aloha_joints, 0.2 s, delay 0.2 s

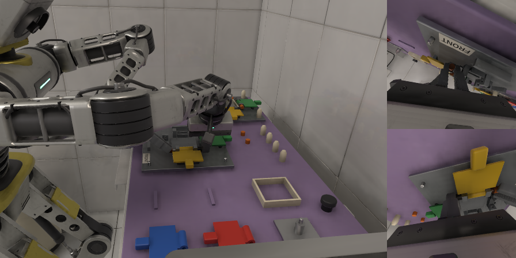R joints 99 22 -103 77 114 -67 -41, 518 -27 48, 0 34 -94, -100 0 0, 0. L joints 103 12 -113 128 -142 85 -46, 408 -16 48, 77 -16 -62, 0 97 -24, 14. Torso joints 331. Base. Camera 378 -732 461, 13 89 -44, 99 -13 3
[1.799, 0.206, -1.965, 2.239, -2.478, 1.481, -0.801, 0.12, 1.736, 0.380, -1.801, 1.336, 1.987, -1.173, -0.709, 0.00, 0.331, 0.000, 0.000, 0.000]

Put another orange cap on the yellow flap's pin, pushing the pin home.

[1.800, 0.215, -1.967, 2.226, -2.479, 1.464, -0.815, 0.00, 1.736, 0.380, -1.801, 1.335, 1.987, -1.173, -0.709, 0.00, 0.331, 0.000, 0.000, 0.000]
